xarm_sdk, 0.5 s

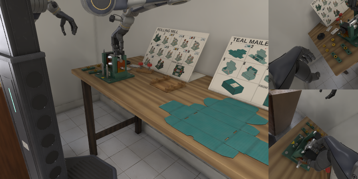R 407 -11 176, -2 -10 -99, 20 98 -10, 29, tips 15 24 124, 21 68 126, 4 68 126, -13 67 122, -27 64 109. L 372 376 243, 0 0 -100, -94 34 0, 44, tips 15 -17 124, 21 -76 126, 4 -76 125, -13 -77 122, -28 -79 109. Base. Camera -405 -717 411, 74 54 -41, 59 -81 0
right.set_servo_cartesian([407.2, -11.3, 175.9, -174.2, -0.2, 168.5])
right.set_gripper_position(253)
right.move_thumb(15.3, 24.4, 124.1)
right.move_index(21.4, 68.0, 125.6)
right.move_middle(4.3, 67.9, 125.7)
right.move_ring(-12.6, 66.7, 121.7)
right.move_little(-27.5, 63.7, 108.9)
left.set_servo_cartesian([371.8, 375.9, 242.9, 179.9, 0.1, -109.8])
left.set_gripper_position(386)
left.move_thumb(14.8, -17.3, 124.3)
left.move_index(21.4, -75.9, 125.8)
left.move_middle(3.8, -75.9, 125.2)
left.move_ring(-13.0, -76.9, 122.1)
left.move_little(-27.7, -78.7, 109.5)
base.move(0.0, 0.0, 0.0)

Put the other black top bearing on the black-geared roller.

right.set_servo_cartesian([407.0, -10.7, 165.6, -174.5, 1.2, 168.6])
right.set_gripper_position(123)
right.move_thumb(15.2, 46.2, 117.4)
right.move_index(20.8, 55.1, 122.2)
right.move_middle(4.6, 60.7, 123.4)
right.move_ring(-11.9, 63.3, 120.7)
right.move_little(-27.6, 64.5, 108.9)
left.set_gripper_position(388)
left.move_thumb(14.6, -17.1, 124.3)
left.move_middle(3.8, -76.3, 125.2)
left.move_little(-27.7, -78.9, 109.5)
